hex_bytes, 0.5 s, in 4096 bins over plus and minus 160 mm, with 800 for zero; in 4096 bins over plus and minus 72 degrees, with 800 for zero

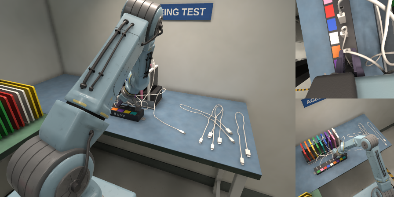R -151 416 758, -56 79 24, 38 0 92, 14. Camera 1271, 0 45 89, 100 0 0

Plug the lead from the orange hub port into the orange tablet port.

81D7F57D17FC7FC800975
